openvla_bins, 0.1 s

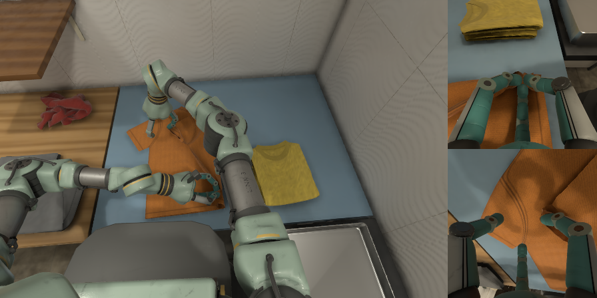R -242 -84 855, -24 51 83, 65 71 -25, 66, tips 0 -42 146, 36 21 146, -35 20 146. L -27 134 722, 82 23 53, 36 51 -78, 2, tips 0 10 143, 8 -4 142, -7 -4 142. Base. Camera 729, 0 -52 -86

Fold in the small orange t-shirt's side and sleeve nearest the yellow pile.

129 128 128 128 128 128 102 128 130 127 124 126 127 132 127 127 128 128 128 128 128 128 35 128 128 128 128 128 128 128 128 128 128 128 128
